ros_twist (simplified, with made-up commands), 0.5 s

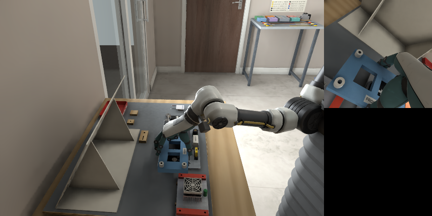R 560 -198 921, 0 0 -100, 96 -28 0, 93, tips 16 -7 124, 24 102 125, 7 100 126, -10 43 56, -22 42 51. Base. Camera 703 396 1466, -15 -84 -52, -98 19 -2

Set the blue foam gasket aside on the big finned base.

twist: {linear: {x: -0.003, y: 0.009, z: 0.000}, angular: {x: 0.00, y: 0.00, z: 0.00}}
gripper: {position: 0.078}
thumb: {thumb_x: 0.000, thumb_y: 0.000, thumb_z: 0.000}
index: {index_x: 0.000, index_y: 0.000, index_z: 0.000}
middle: {middle_x: 0.000, middle_y: 0.000, middle_z: 0.000}
ring: {ring_x: 0.000, ring_y: 0.000, ring_z: 0.000}
little: {little_x: 0.000, little_y: 0.000, little_z: 0.000}
cmd_vel: {linear: {x: 0.000, y: 0.000}, angular: {z: 0.000}}
